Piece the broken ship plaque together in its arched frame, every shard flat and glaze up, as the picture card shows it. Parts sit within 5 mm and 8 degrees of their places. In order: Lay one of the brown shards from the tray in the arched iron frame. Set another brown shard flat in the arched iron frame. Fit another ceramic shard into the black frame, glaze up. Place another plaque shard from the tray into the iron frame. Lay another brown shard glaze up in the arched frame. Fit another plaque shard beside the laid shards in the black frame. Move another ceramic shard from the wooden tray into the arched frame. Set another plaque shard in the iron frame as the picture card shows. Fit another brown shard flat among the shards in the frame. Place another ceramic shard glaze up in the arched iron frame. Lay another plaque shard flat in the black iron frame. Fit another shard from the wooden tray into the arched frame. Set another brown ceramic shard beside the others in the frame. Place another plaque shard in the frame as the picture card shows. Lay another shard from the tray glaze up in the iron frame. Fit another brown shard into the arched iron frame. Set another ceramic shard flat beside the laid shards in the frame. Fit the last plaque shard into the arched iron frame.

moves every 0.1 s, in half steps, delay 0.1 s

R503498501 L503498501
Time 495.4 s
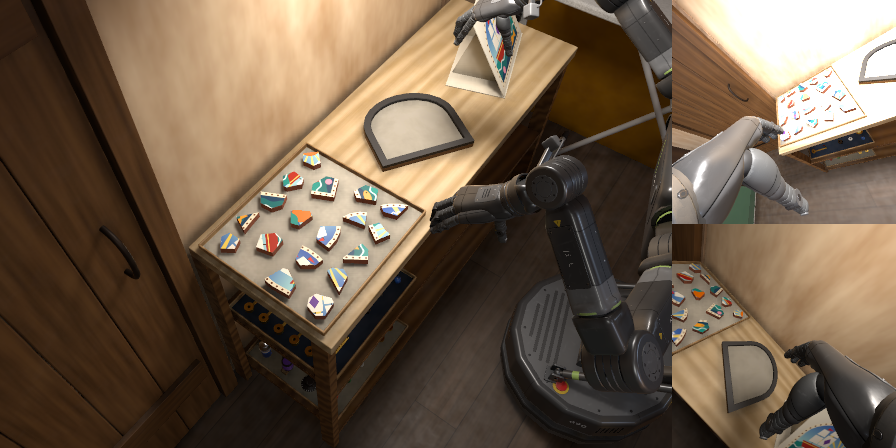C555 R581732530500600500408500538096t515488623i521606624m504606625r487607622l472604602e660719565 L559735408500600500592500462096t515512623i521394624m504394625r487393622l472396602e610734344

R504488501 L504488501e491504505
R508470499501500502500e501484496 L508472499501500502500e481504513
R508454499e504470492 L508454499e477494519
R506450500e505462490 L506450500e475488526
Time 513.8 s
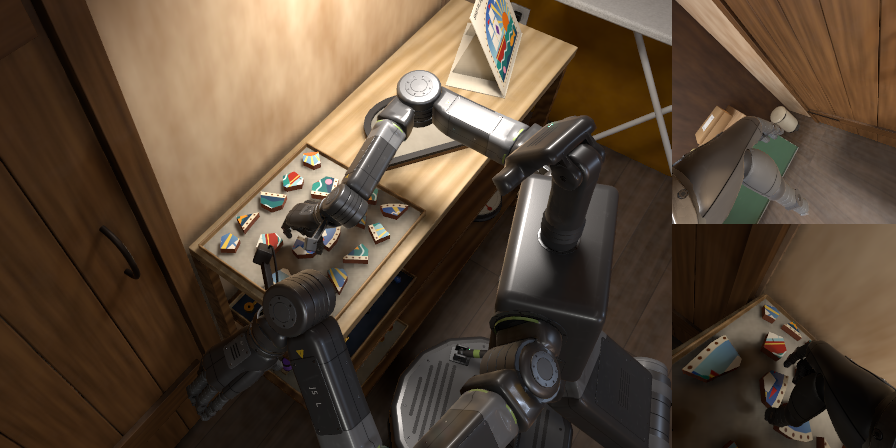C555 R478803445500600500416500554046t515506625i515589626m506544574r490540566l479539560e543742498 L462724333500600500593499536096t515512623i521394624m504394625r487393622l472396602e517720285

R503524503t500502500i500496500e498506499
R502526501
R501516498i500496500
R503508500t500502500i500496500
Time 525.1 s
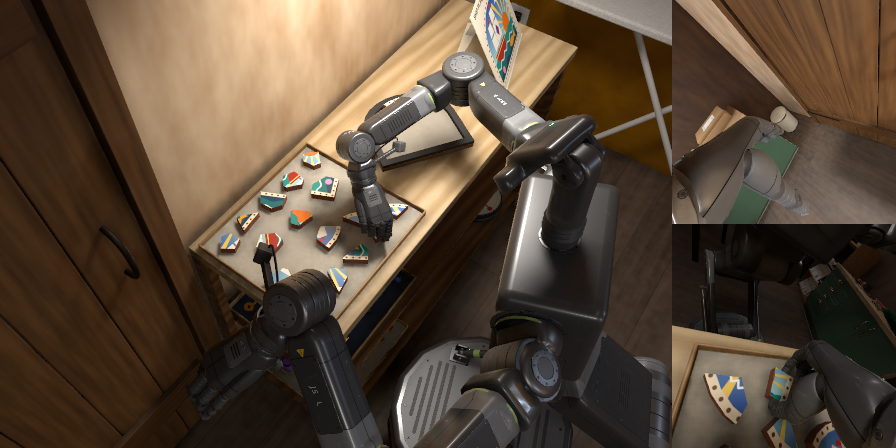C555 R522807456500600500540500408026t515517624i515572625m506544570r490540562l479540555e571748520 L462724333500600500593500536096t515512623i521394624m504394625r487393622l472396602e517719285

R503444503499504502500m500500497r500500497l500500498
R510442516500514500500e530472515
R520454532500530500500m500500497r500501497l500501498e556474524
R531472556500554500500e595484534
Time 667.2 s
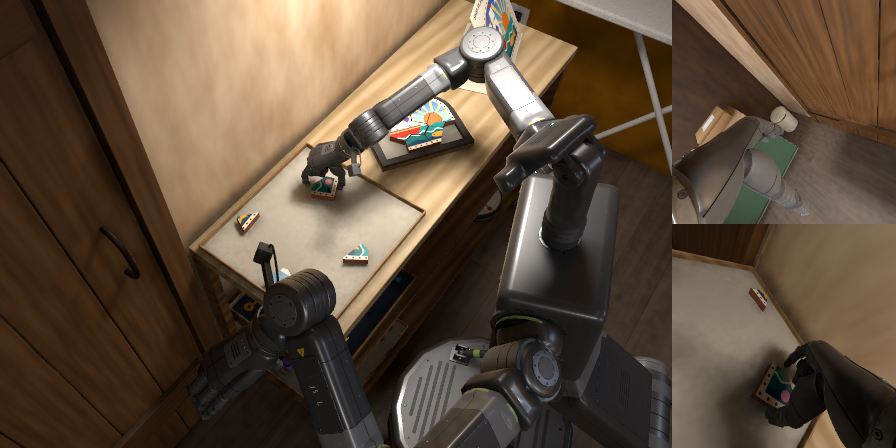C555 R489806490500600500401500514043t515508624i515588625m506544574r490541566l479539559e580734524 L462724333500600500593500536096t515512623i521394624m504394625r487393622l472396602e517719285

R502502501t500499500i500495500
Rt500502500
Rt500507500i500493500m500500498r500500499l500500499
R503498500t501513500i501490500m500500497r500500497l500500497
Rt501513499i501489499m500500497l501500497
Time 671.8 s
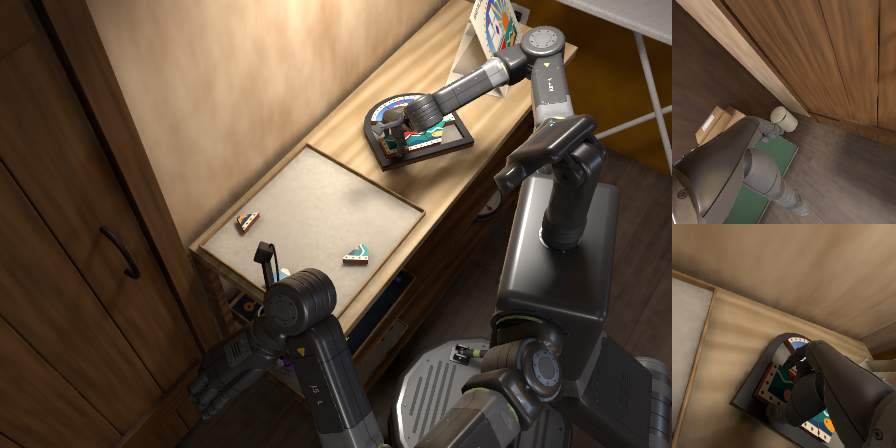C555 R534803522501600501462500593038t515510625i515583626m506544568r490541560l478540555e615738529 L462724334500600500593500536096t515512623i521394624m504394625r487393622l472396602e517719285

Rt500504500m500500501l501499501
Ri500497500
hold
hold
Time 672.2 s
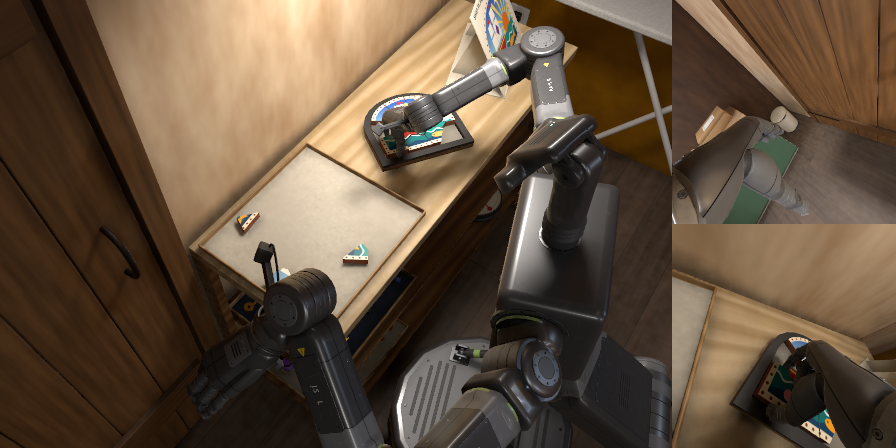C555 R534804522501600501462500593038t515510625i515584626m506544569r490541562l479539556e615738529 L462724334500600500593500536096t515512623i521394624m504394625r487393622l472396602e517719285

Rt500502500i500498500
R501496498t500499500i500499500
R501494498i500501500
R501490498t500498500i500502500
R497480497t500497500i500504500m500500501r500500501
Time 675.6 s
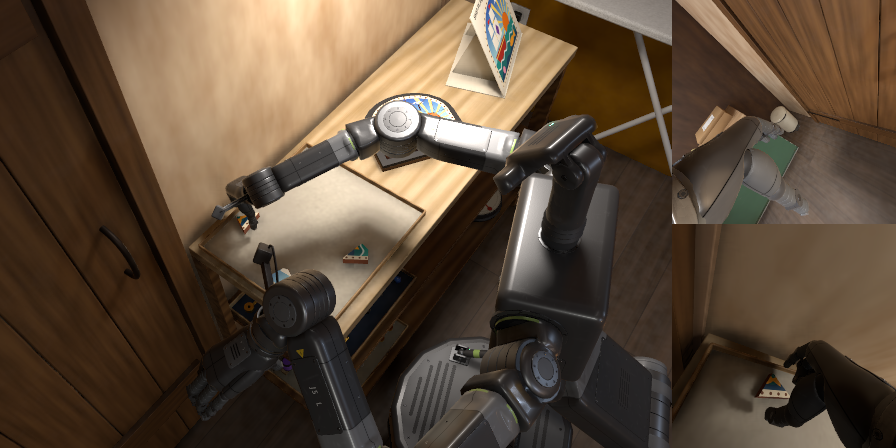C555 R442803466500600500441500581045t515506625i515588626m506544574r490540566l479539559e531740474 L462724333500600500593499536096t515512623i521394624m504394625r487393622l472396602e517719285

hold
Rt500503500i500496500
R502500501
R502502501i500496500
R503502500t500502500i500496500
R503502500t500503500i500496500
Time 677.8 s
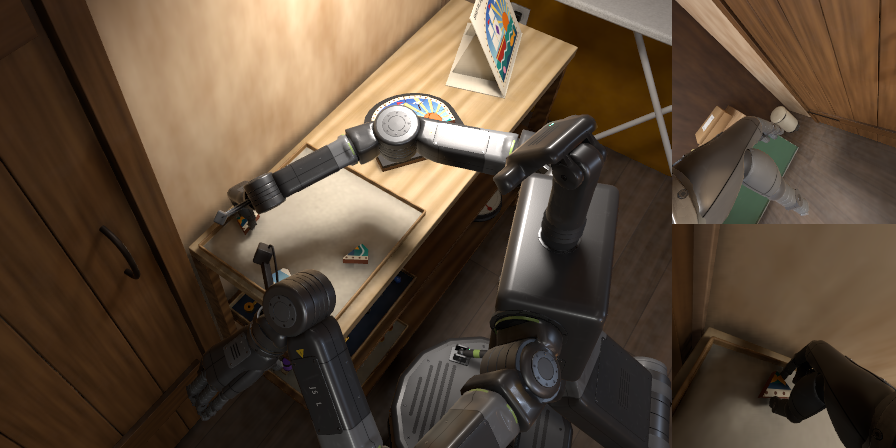C555 R442808466500600500441500581017t515521624i515563625m506544573r490540564l479539558e531743473 L462724333500600500593499536096t515512623i521394624m504394625r487393622l472396602e517719285

R504480501m500500497r500500497
R503460503i501491498m500500497l500500498e500474503
R506446502m500500497r500500497l500500498e503462505
R521444510500502500500t501509498i502490497m500500497l500500498e513462524
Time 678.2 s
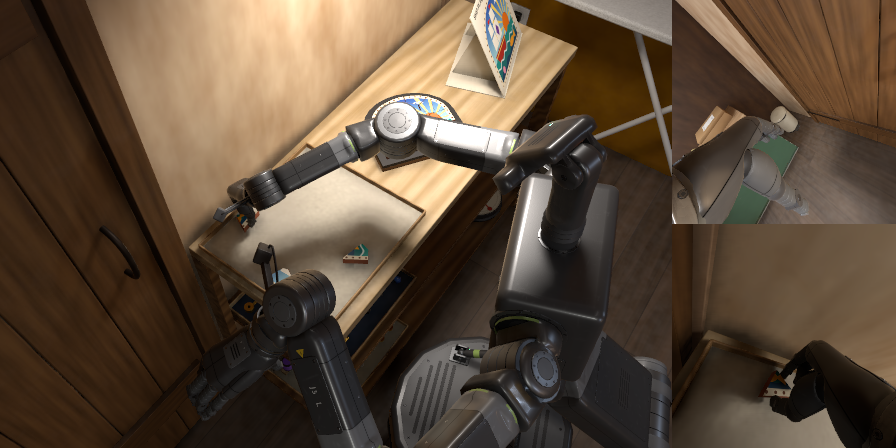C555 R442804466500600500441500581017t515522625i515564626m507544569r491540561l479539555e531740474 L462724333500600500593500536096t515512623i521394624m504394625r487393622l472396602e517719285

R543450521500506500500t501510498m500500497l500501498
R574472537500512500500m500500497r499501498
R599488550500514500500t501511498i501490497l500501499
R617496557498516499500t501512498i501489497m500501498l500501499
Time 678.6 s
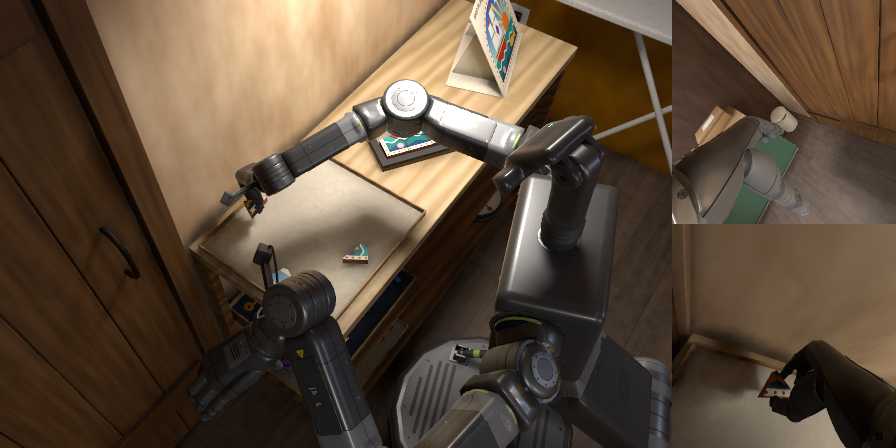C555 R451794470500600500445499583017t515522625i516563625m507544565r490540558l479540553e536733484 L462724333500600501593499536096t515512623i521394624m504394625r487393622l472396602e517719285

R624498561498518499500t501514497i501488496r500501499l500501499e575476590
R627498561498520499500l500501499
R627498561500520497500m500500499r500501499
R628500562500520497500r500501499
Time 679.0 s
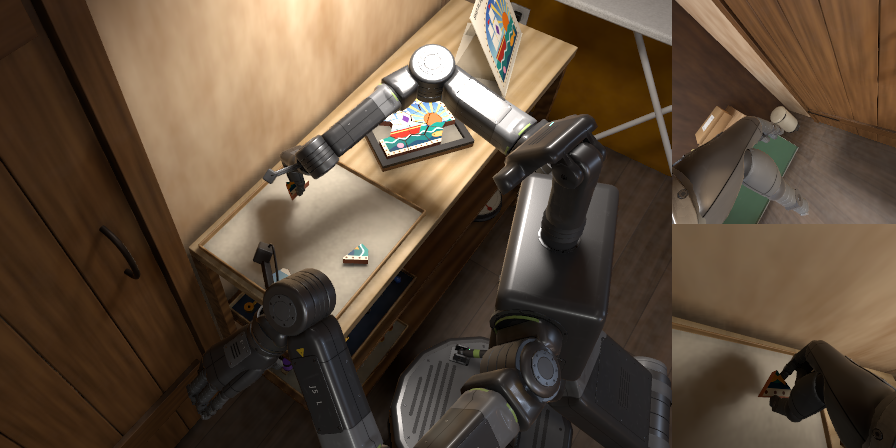C555 R476794483499600500456500590017t515522625i515563625m507545563r490541557l478542552e551728504 L462724333500600500593499536096t515512623i521394624m504394625r487393622l472396602e517719285

R627500564500520500500e595498565
R630500563500520500500e604500560
R628500562500518497500e611502552
R627496561500518497500
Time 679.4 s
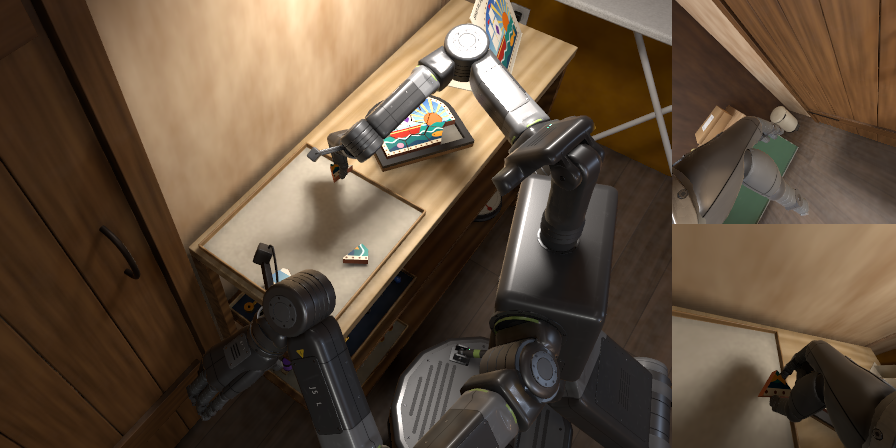C555 R502794496499600500469500595017t515523624i515563625m507545563r490542556l478542551e572728519 L462724333501600500593499536096t515512623i521394624m504394625r487393622l472396602e517720285

R627500561500520497500
R626502562500520497500
R626500562500520500500
R625502559500520500500
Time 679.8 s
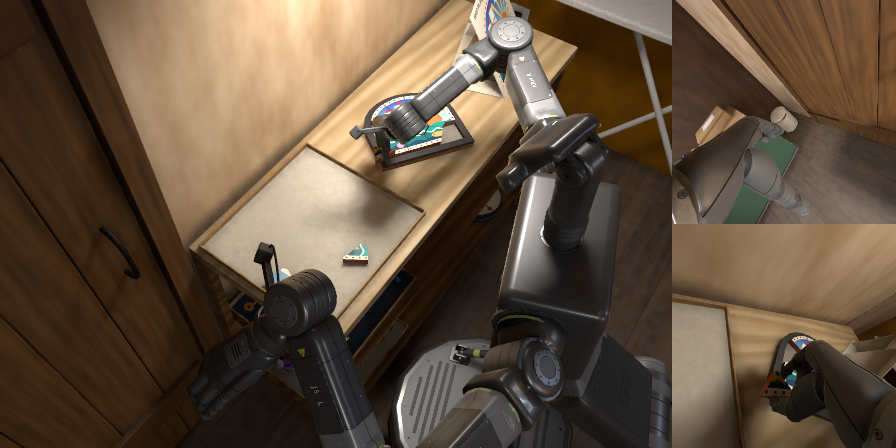C555 R529794510500600500482500598017t515523624i515563625m507545563r490542556l478542551e598731528 L462724333500600500593499536096t515512623i521394624m504394625r487393622l472396602e517719285

R625504559501518498500
R624510558501518498500e647560473
R620514557500518500500e640566453
R599514547500516500500e612556451
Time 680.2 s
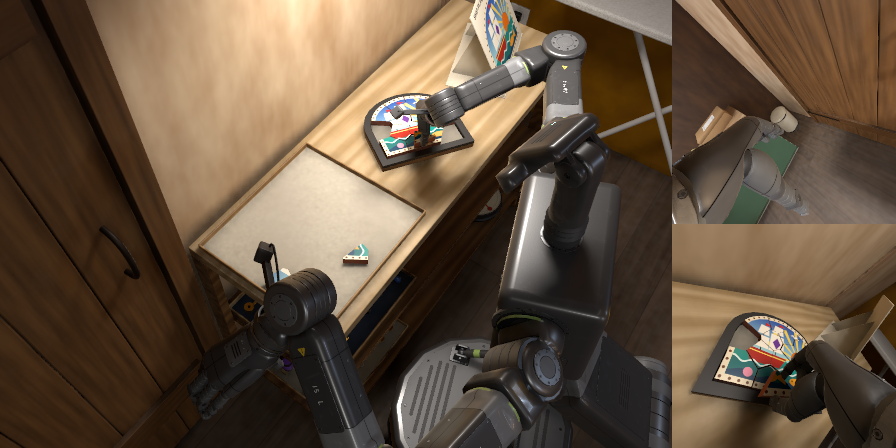C555 R555796523500600500496500600017t515523624i515563625m507545563r490542556l478542551e630742526 L462724334500600500593500536096t515512623i521394624m504394625r487393622l472396602e517719285

R577510536501512498500
R547508522500508497500
R522504511
R506500505
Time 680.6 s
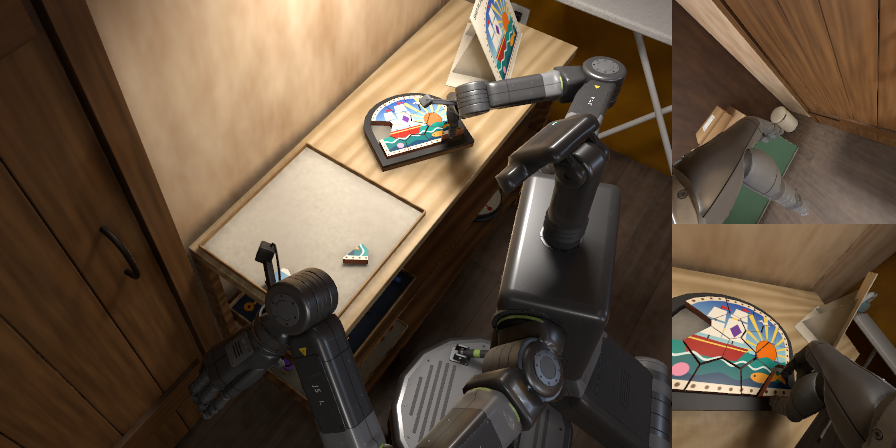C555 R572798531500600500505500600017t515523624i515563625m507545563r490542556l478542551e649751517 L463723334500600500593500536096t515512623i521394624m504394625r487393622l472396602e517719285

hold
hold
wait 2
R498498499
R497500497
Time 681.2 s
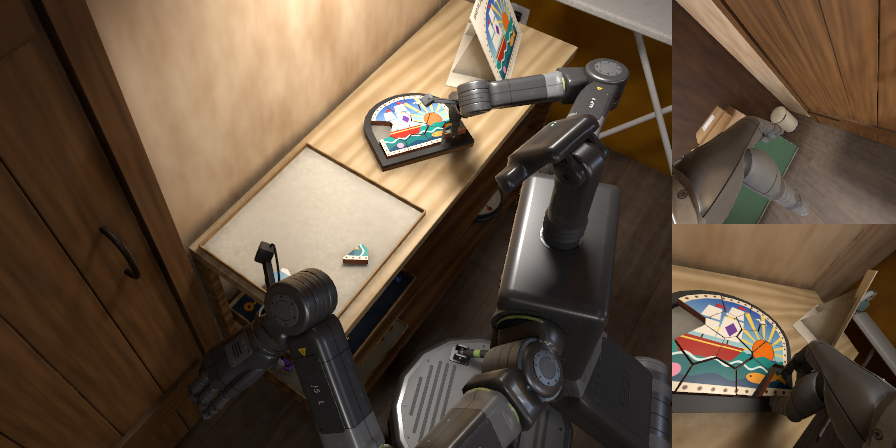C555 R573799532500600500506500600017t515523624i515563625m507545563r490542556l478542551e650751517 L462724334500600500593500536096t515512623i521394624m504394625r487393622l472396602e517719285

R495500496
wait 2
R500498500
Rt501511498i502488497r500501499
R500500503500502500500t500509498i501490498
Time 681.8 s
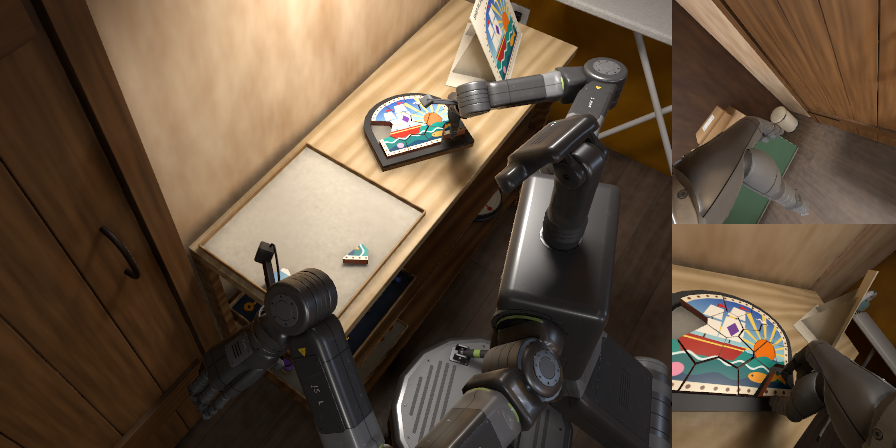C555 R573799531500600500506500600017t515523624i515563625m507545563r490542556l478542551e649751517 L462724334500600500593500536096t515512623i521394624m504394625r487393622l472396602e517719285

R502502504t500508498i501492498m500500501r500501500
R502508504t500507499i501493498m500500502r500500501l501499501
R502512501498500499500t500506499m500500503r500499502
R499512502i501494499r500499503l501499502
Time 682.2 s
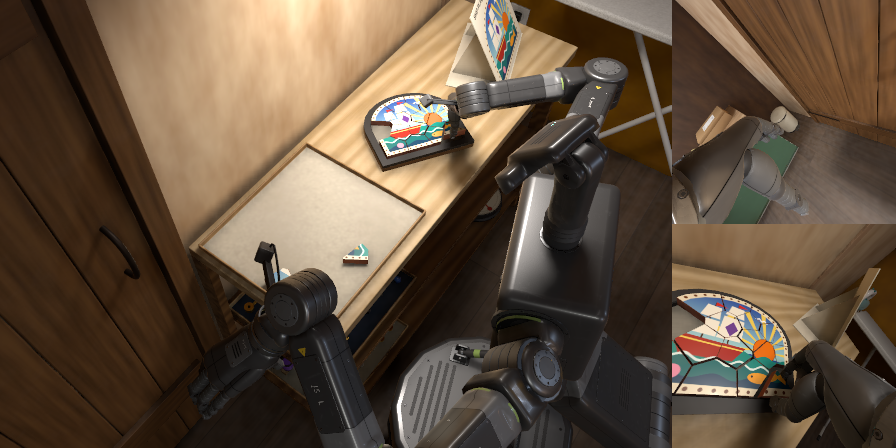C555 R573800532500600499506500600017t515522624i515564626m507545564r490543556l478541552e650751517 L462724334500600500593500536096t515512623i521394624m504394625r487393622l472396602e517719285

R497508500t501506499i501495499m500499503l500499502
R496504502t501505499r500499503l500499502
R497502503m500499503l500500502
R499504502
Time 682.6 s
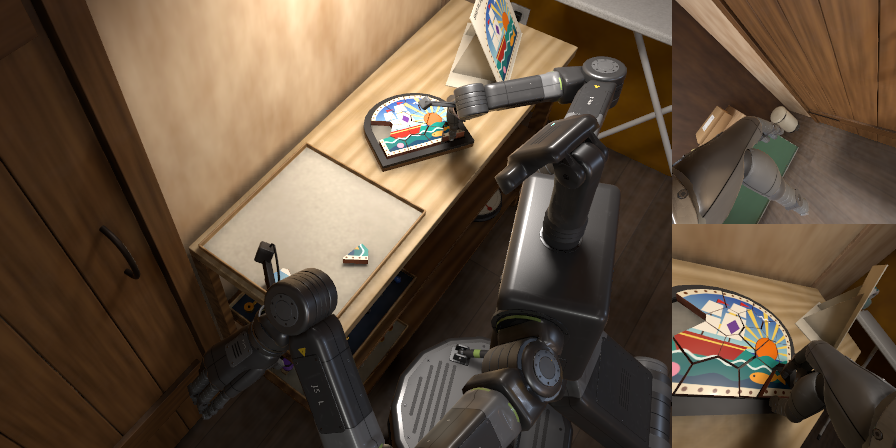C555 R572802533501600499506501600017t515522624i515564626m507544567r490541560l478540554e649750518 L462724334500600500593500536096t515512623i521394624m504394625r487393622l472396602e517719285

R500508500r500500501
R498510499t500505500
R498508496m499500501l501499501
R498504496i500495499r500500501
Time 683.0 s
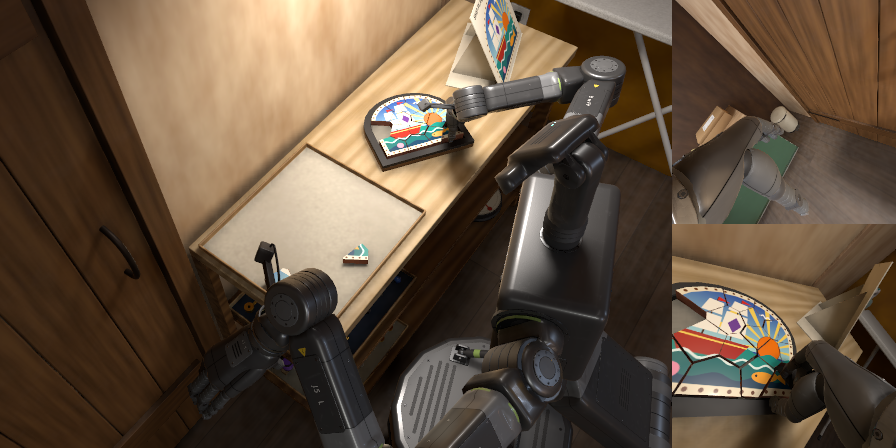C555 R572804533501600499506501600017t515521625i515564626m507543569r490541561l478540555e649750518 L462724334500600500593500536096t515512623i521394624m504394625r487393622l472396602e517719285

R498502496t500505499
hold
hold
hold
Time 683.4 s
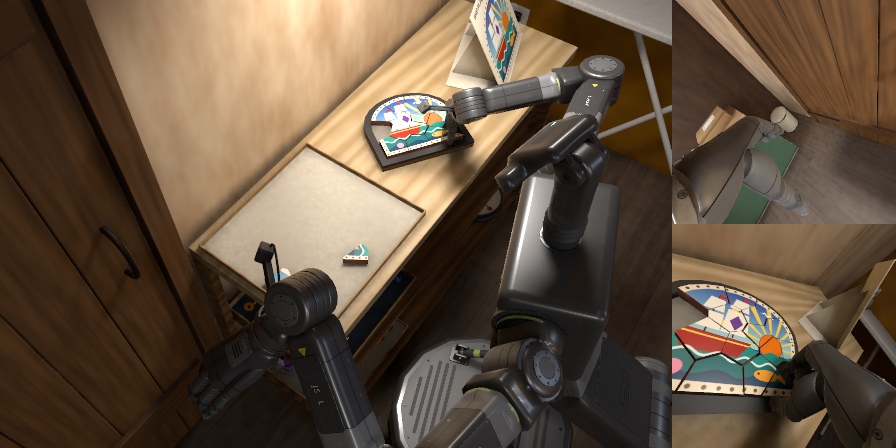C555 R572805532501600499506501600017t515522625i515564626m506543569r491541562l479539556e648750518 L462724334500600500593500536096t515512623i521394624m504394625r487393622l472396602e517719285

Rt500502500i500497500
R500494500t500501500i500499500
R500488500t500499500i500501500
R500482500t500498500i500502500
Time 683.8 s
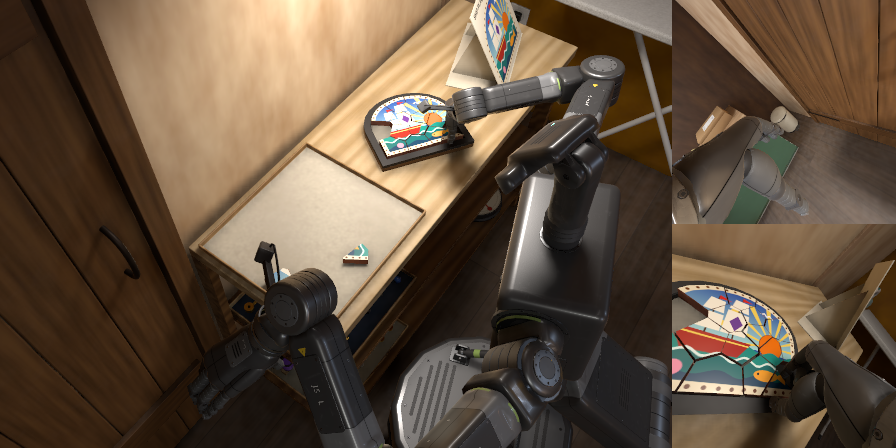C555 R572804532501600499506501600018t515521625i515565626m506543569r491541562l479539556e648750518 L462724334500600500593500536096t515512623i521394624m504394625r487393622l472396602e517719285

R498478499t500498500
R498476499t500495500i500508499m500500501r500500501l500500501
R500480500t500497500i500508499m500500502r500500502l500500502
R500488500t500500499i500506499m500500502
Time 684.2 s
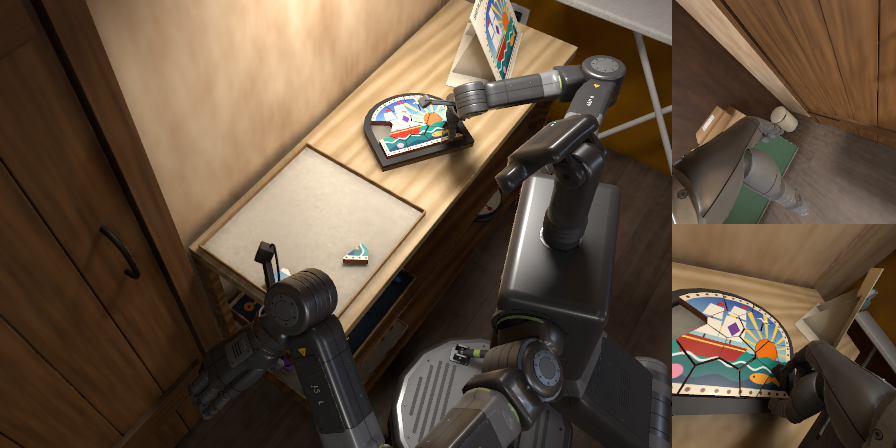C555 R572800532501600499506501600024t515518625i515570626m506543570r491541562l479539557e648750518 L462724334500600500593500536096t515512623i521394624m504394625r487393622l472396602e517719285

R500494500t500503500m500500502r499500502l500500502
Rt500503500m500500502
Rm500500502r500500502
Rm500500502r500499501l500500501
R498498499t500497500i500503500r500499501
R494496495t500491500i500508500
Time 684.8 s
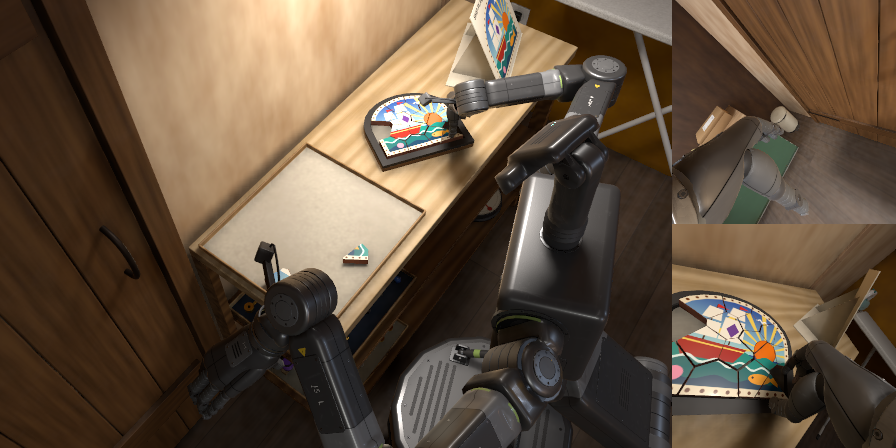C555 R572799532501600499506501600023t515520625i515574625m506543573r490541566l479539559e649750518 L462724334500600500593500536096t515512623i521394624m504394625r487393622l472396602e517719285

R485494487500498500500t500486500i500513500
R462492470500492500500t500485500i500515500
R439490451500486500500
R416488432500480500500
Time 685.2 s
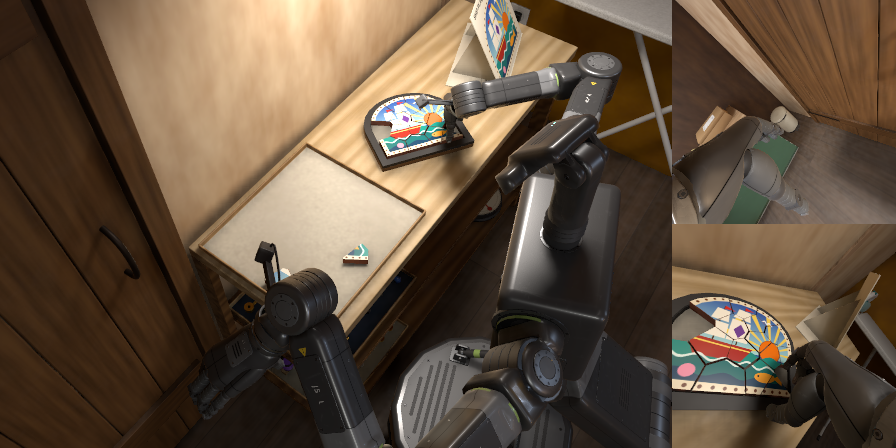C555 R568798529501600499504501600043t515507625i515587625m506543574r490540566l478539560e644748520 L463724334500600500593500536096t515512623i521394624m504394625r487393622l472396602e517719285

R401490419500478500500
R396494412500476500500t500499500e352442535
R395496411499476502500e348444515
R396496409499476502500e347448498
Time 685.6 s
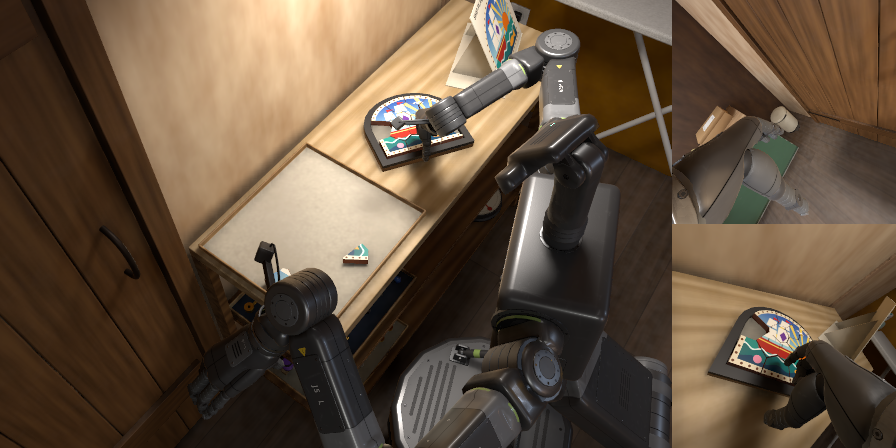C555 R549797512501600500488501599051t515502625i515592625m506543574r490540566l478539560e618738528 L462724334500600500593500536096t515512623i521394624m504394625r487393622l472396602e517719285

R397498408499476502500e351460484
R400498407500476500500e354466468
R403498407500476500500e366480460
R403498404499476502500e375486449
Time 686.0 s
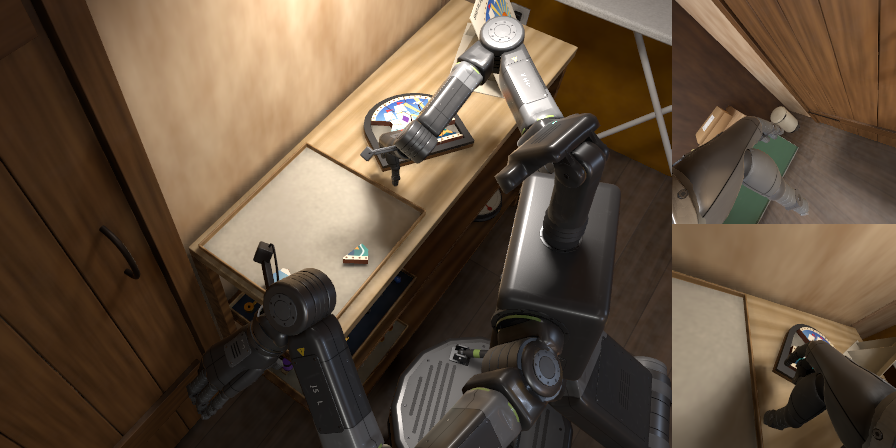C555 R527796493501600500471501596051t515502625i515592625m506543574r490540566l478539560e586728525 L462724334500600500593500536096t515512623i521394624m504394625r487393622l472396602e517718285

R404498403499476502500e386490443
R405494401500474503500e394492433
R411500401500476503500e402498427
R412498399499476502500e410500421
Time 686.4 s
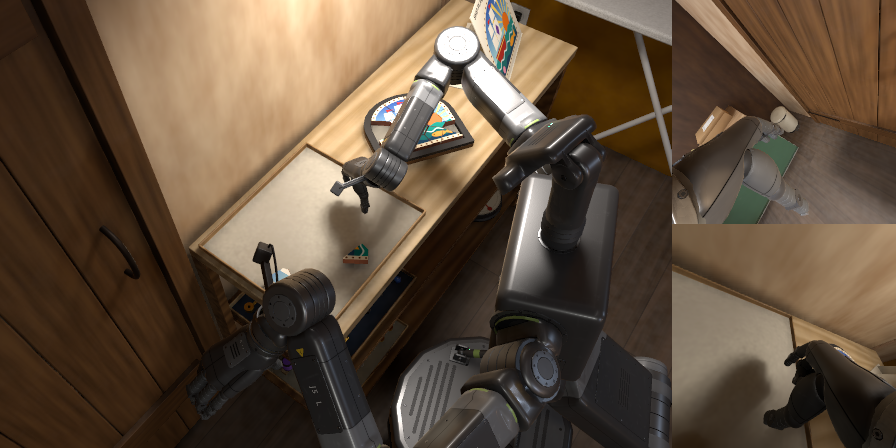C555 R506796471501600500454500589051t515502625i515592625m506543574r490540566l478539560e560726512 L462724333500600500593500536096t515512623i521394624m504394625r487393622l472396602e517719285

R412498399499476502500e420502419
R411502398499476502500e427510417
R412508396500476503500e432516410
R415516399500476503500e439524408
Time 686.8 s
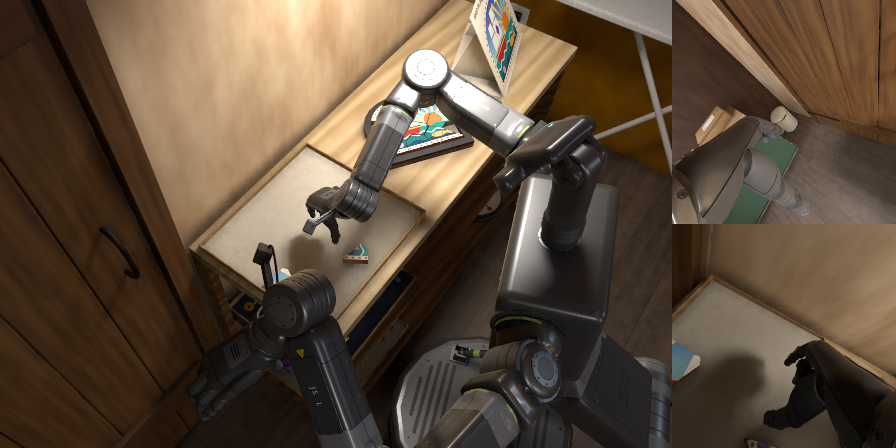C555 R488797449501600500440501580051t515502625i515592625m506543574r490540566l478539560e543726494 L462724333500600500593500536096t515512623i521394624m504394625r487393622l472396602e517719285

R420518403500476503500e449524409
R432518419499480502500e461522419
R450516439499484502500
R469510463500490503500
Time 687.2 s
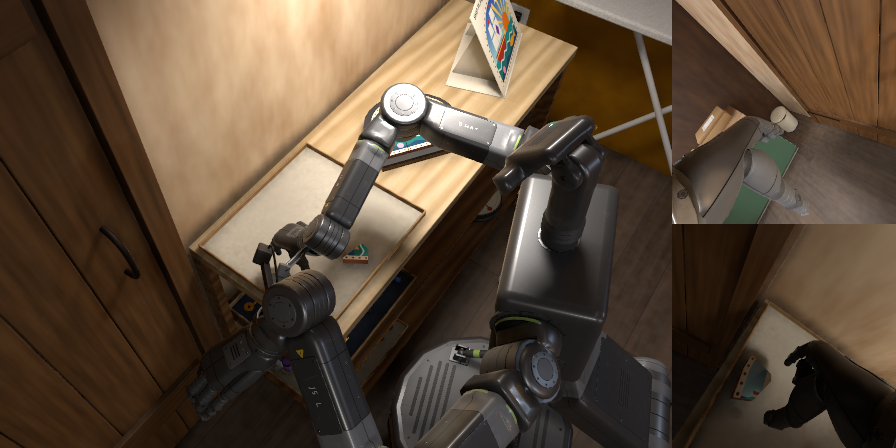C555 R471801428501600500428501569051t515502625i515592625m506543574r490540566l478539560e532731475 L462724333500600500593500536096t515512623i521394624m504394625r487393622l472396602e517719285

R485504484
hold
R502498501
hold
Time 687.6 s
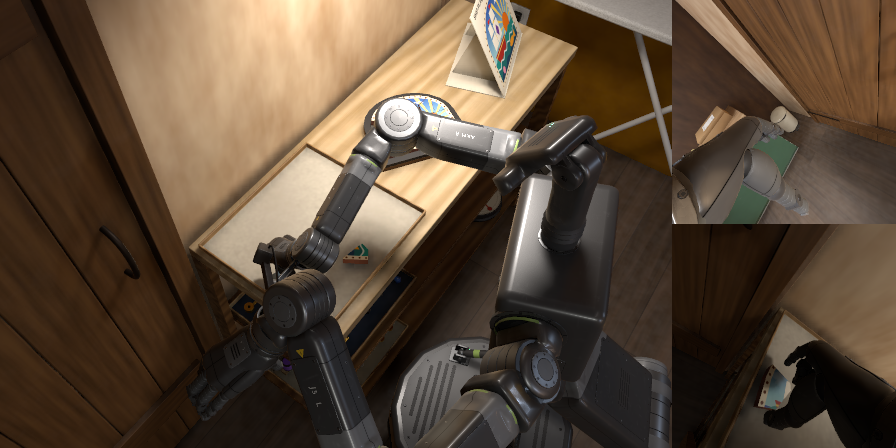C555 R466803422500600500425500566051t515502625i515592625m506543574r490540566l478539560e529733469 L462724333500600500593500536096t515512623i521394624m504394625r487393622l472396602e517719285

hold
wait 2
R505498504
hold
hold
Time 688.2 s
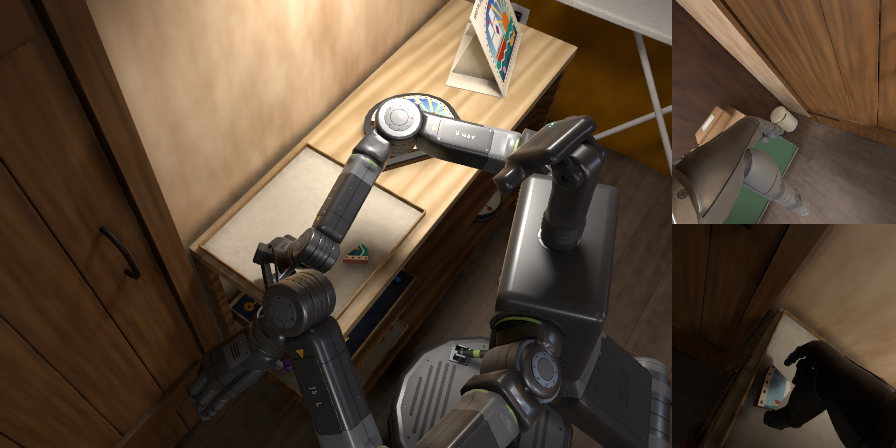C555 R466803422500600500425500566051t515502625i515592625m506543574r490540566l478539560e530733469 L462724333500600500593499536096t515512623i521394624m504394625r487393622l472396602e517719285

hold
R504508501t500502500i500497500
R504520501t500504500i500494500
R504524501
R502518501t500504500i500494500
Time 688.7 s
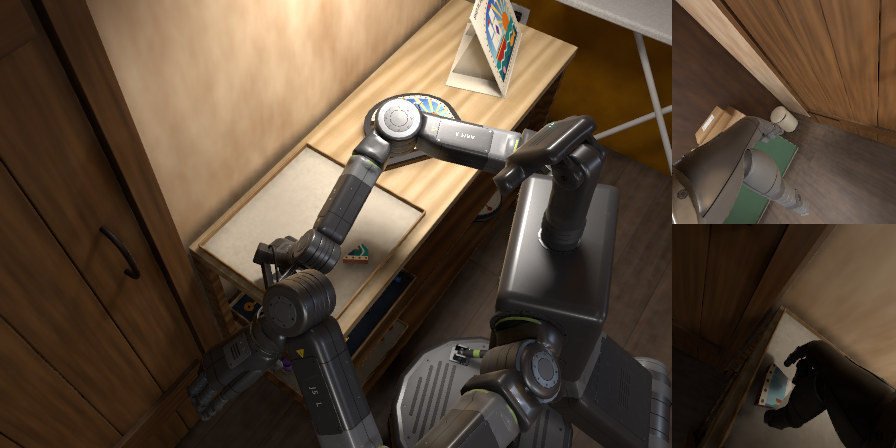C555 R467805423500600500425500566048t515503625i515589625m506543574r490540566l478539560e529735469 L462724333500600500593499536096t515512623i521394624m504394625r487393622l472396602e517719285

R502508501t500504500i500495500
Rt500504500i500495500
Rt500503500i500495500
Rt500501500i500498500
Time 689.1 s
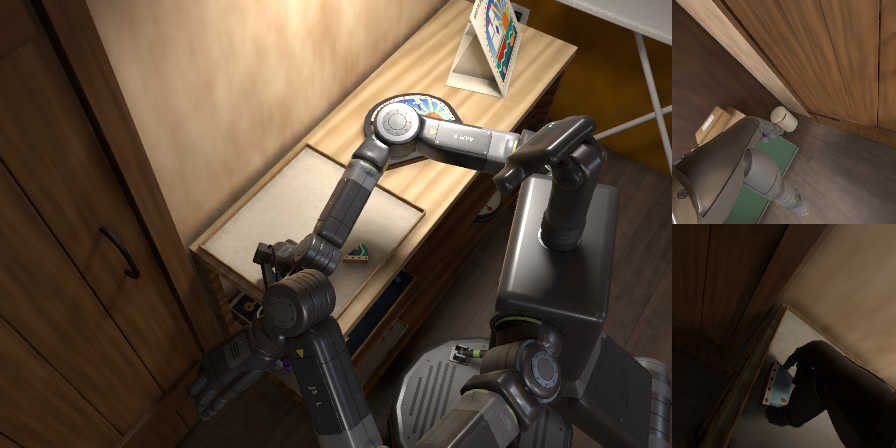C555 R467808423500600500425500566040t515508625i515582625m506543574r490540566l478539560e529736469 L462724333500600500593499536096t515512623i521394624m504394625r487393622l472396602e517719285

Rt500505500i500494500m500500499r500500499l501500499
Rt501510500i501490500m500500497r500500497l501500497
Rt501511499i501489499
Rt501513499i501488499m500500497r500500497l501500497
R503490500m500500497r500500497l501500498
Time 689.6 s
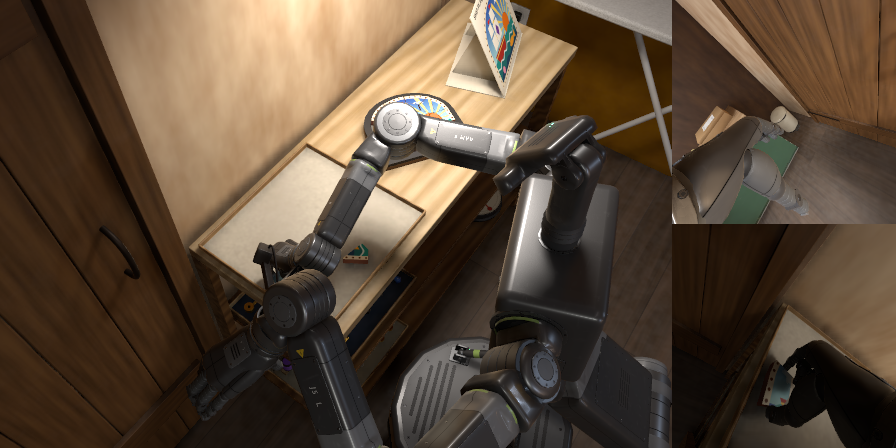C555 R467808423500600500425500566038t515508624i515581626m506543571r490540563l479539557e529736469 L462724333500600500593499536096t515512623i521394624m504394625r487393622l472396602e517719285

R503480500m500500497l501500498
R503460503m500500497r500500497l500500498
R505446507
R512442520500502500500m500500497r500501497l500500498e510466519
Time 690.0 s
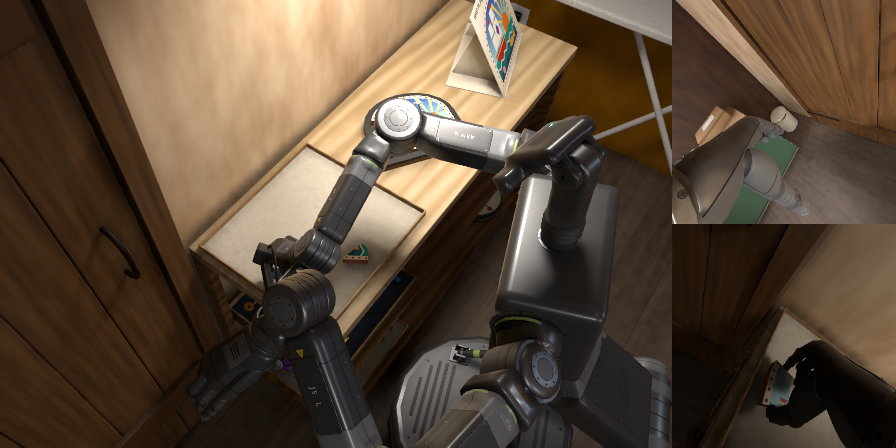C555 R467802423500600500425500566038t515509624i515581626m506543568r490540560l479539554e530734470 L462724333500600500593499536096t515512623i521394624m504394625r487393622l472396602e517719285

R522452539500506500500e517464533
R538470569500512500500m500500497r500501498l500501498e527472557
R552488594498516499500e537482576
R561496610498518499500
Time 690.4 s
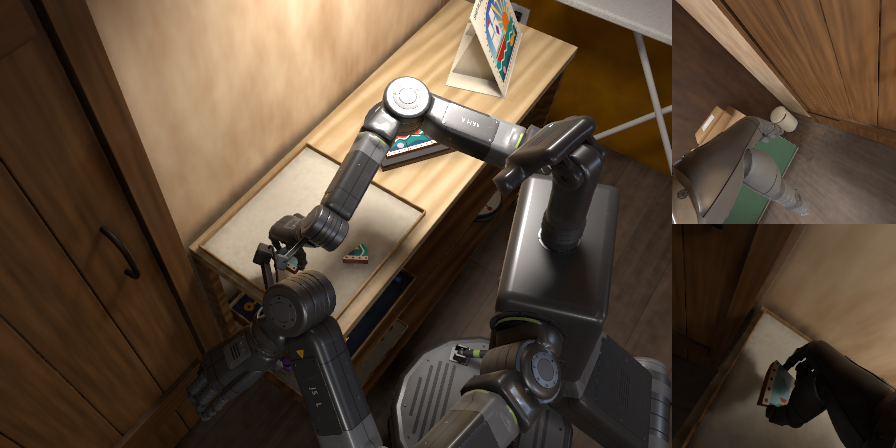C555 R472794433500600500429500570038t515509624i515581626m506543564r490541557l479540552e533727478 L462724333500600501593499536096t515512623i521394624m504394625r487393622l472396602e517719285

R565496618500520500500m500501499r500501499l500501499
R568498621500522500500e565492587
R566498620500520500500
R566498620501520498500t500512500m500501499r499502499
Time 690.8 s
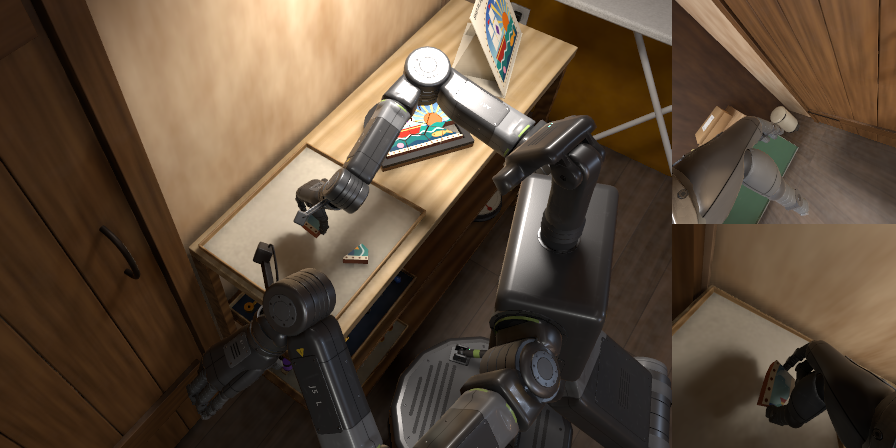C555 R485794459500600499440500580039t515509624i515581626m506544563r490541556l478541551e546726498 L462724333500600500593499536096t515512623i521394624m504394625r487393622l472396602e517719285

R566498620501522498500e584502574
R566498620501522498500e587498564
R565498618500520500500e594502559
R565496618500520500500e598510555
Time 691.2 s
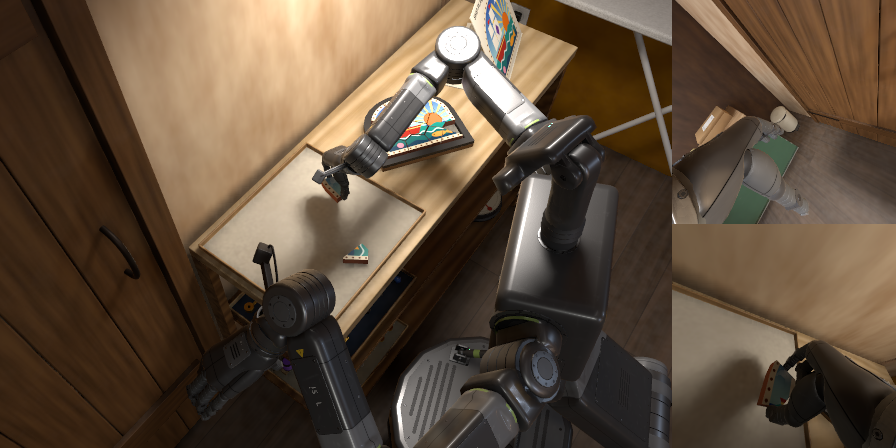C555 R499794484500600500453500588039t515509625i515581626m506545562r490543556l478541551e563726514 L462724333500600501593499536096t515512623i521394624m504394625r487393622l472396602e517719285

R566500620501520498500e600516546 Le499502502
R565500621501520498500e601518539
R565502618500520500500e599512529
R568514618500522500500
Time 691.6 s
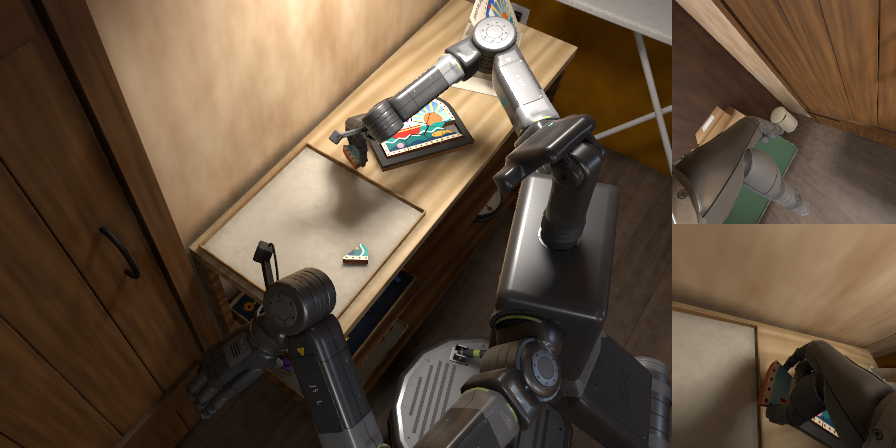C555 R512795510500600500466500594039t515509625i515581626m506545562r490543556l478541551e585728525 L462724334500600500593500536096t515512623i521394624m504394625r487393622l472396602e517719285

R561512610502520501500
R553514592501516498500
R540510571501512498500
R523506544500508500500
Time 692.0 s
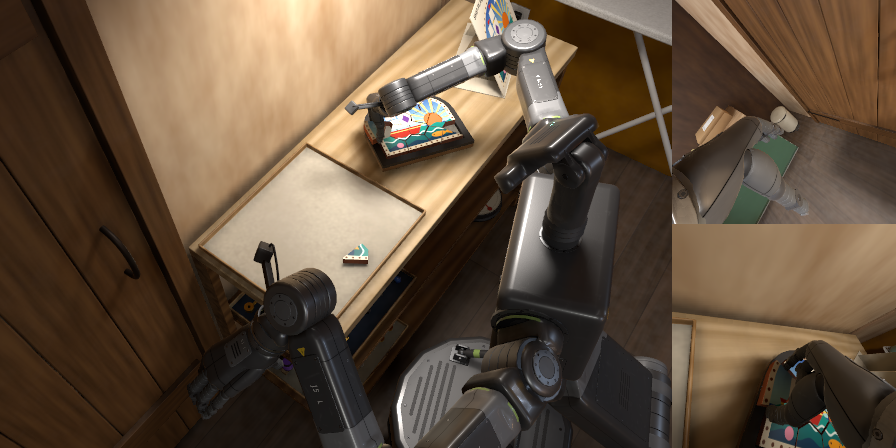C555 R524798532500600499479501598039t515509625i515581626m506545562r490543556l478541551e603734528 L462724334500600500593500536096t515512623i521394624m504394625r487393622l472396602e517719285

R512502520502504501500
R505498507
hold
hold
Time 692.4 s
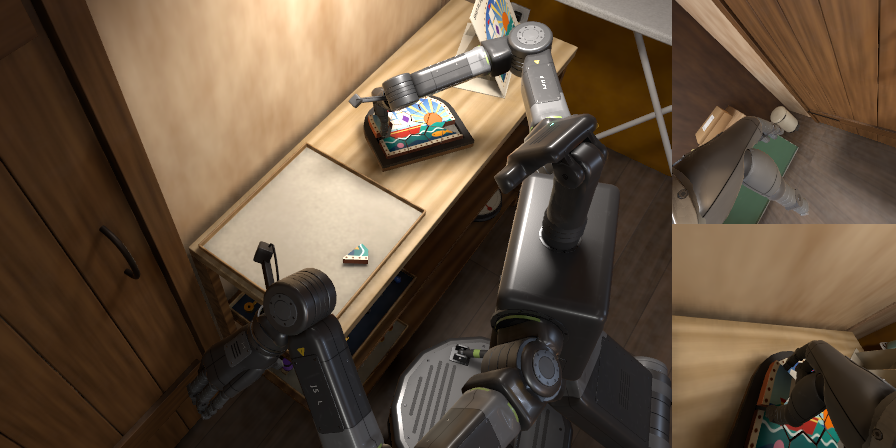C555 R526799537500600500482500598039t515509625i515581626m506545562r490543556l478541551e607735529 L462724334500600500593500536096t515512623i521394624m504394625r487393622l472396602e517719285

hold
hold
hold
R498496496
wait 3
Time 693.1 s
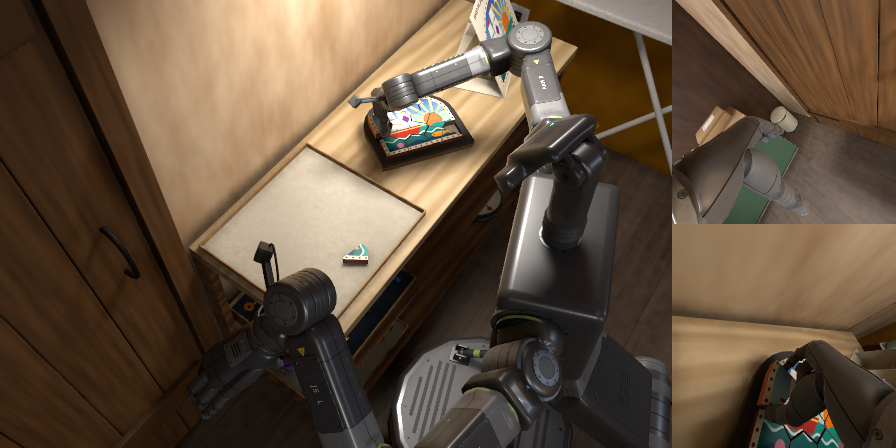C555 R526799536500600500482500598039t515509625i515581626m506545562r490543556l478541551e607735529 L462724334500600500593500536096t515512623i521394624m504394625r487393622l472396602e517719285

R503498500t500509499i501491499l500501500
R503500500502500501500t500507499i501492499m500500501
R503506500t500506500i501494500r500500501l501500501
R503512500t500505500i500495500m500499502r500499502
R504510501t500505500i500496500m500499503r500499503l501499502
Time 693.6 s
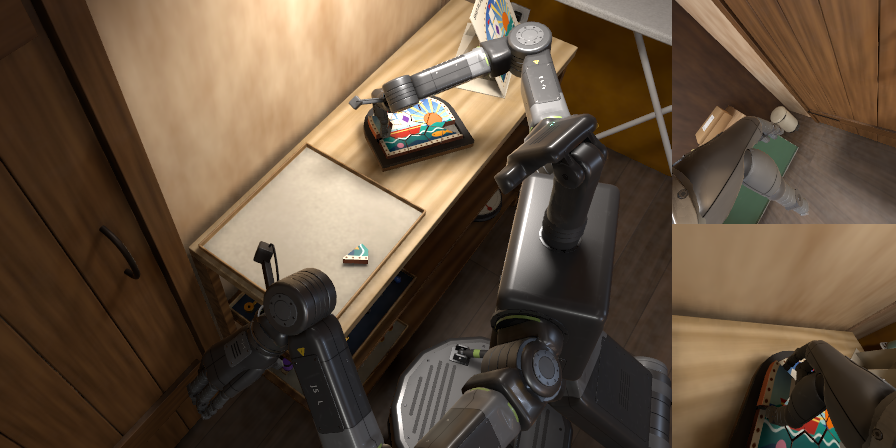C555 R526800537499600501482499598040t515508624i515581626m506545563r490543556l478542551e607735529 L462724334500600500593500536096t515512623i521394624m504394625r487393622l472396602e517719285

R506506500t500504500m500499503l500499502
R508502499m500500503r500499502l500499502
R510500501i500496500m500500503r500499502l501499502
R507500501
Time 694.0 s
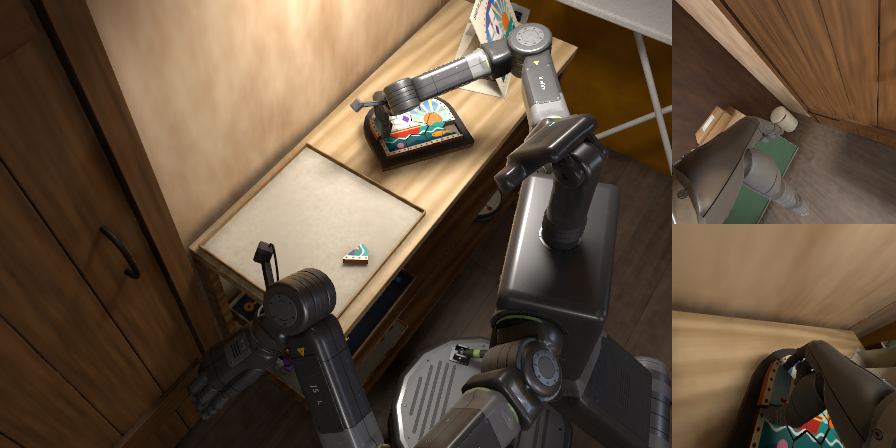C555 R527802537499600501482499598040t515508624i515581626m506544567r490541559l478540554e607736529 L462724334500600500593500536096t515512623i521394624m504394625r487393622l472396602e517719285

R506498500i500497500r500500502
R504498498t500503500m500500501l500500501
hold
hold
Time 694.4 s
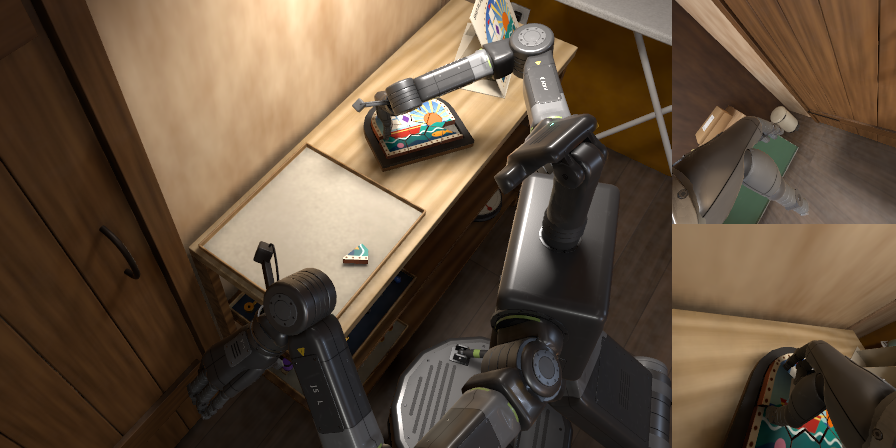C555 R528802537499600501482499598040t514508624i515581626m506544569r490541561l479540555e609737529 L462724334500600500593500536096t515512623i521394624m504394625r487393622l472396602e517719285

Rt500502500i500498500
R501496498t500501500i500501500
R501494498t500499500
R501490498t500498500i500502500
